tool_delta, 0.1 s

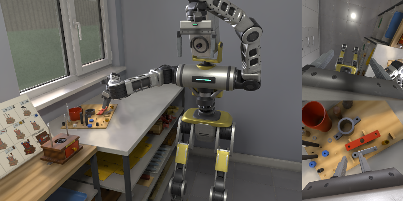R -312 544 1471, -37 92 14, 36 0 93, 35. L 162 139 906, 0 100 0, -93 0 36, 110. Base. Camera 624, -1 33 94, 100 3 0

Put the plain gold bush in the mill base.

R509552507500504500500 L500500500 B500500500
